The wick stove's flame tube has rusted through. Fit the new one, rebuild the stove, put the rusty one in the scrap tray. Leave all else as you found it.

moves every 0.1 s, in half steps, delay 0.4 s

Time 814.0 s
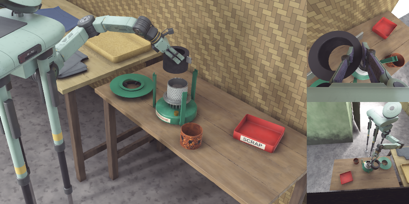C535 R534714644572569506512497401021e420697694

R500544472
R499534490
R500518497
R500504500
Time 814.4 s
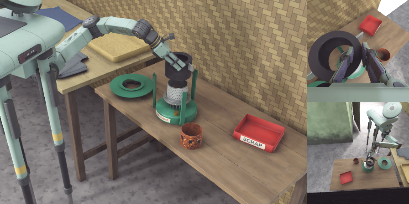C535 R534713625572569496498497400021e427695688

hold
hold
R500514500500500500500
R500532500
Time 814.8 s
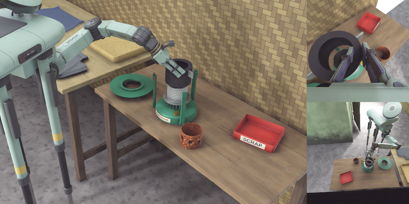C535 R534720622572569495497496400021e428698688

R499552501
R499564501
R500570500499500501500
R500568500
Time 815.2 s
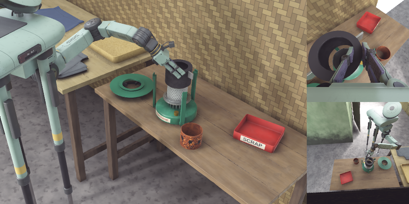C535 R534722622572569495497496400021e429698688

R500552500500500500500
R499538501
R499520501
R500510500
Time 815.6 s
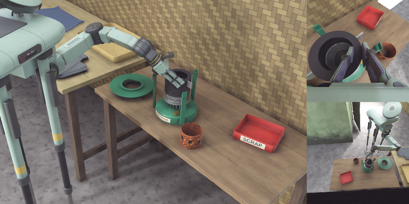C535 R534736622572570495497495400021e429705690

R500504500
hold
hold
R500500500500500500512
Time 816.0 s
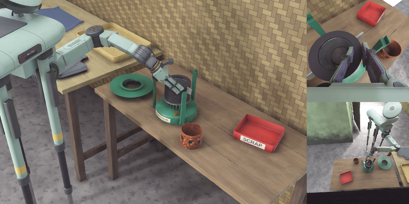C535 R534743623572569495497495400021e428709691

hold
hold
hold
hold
hold
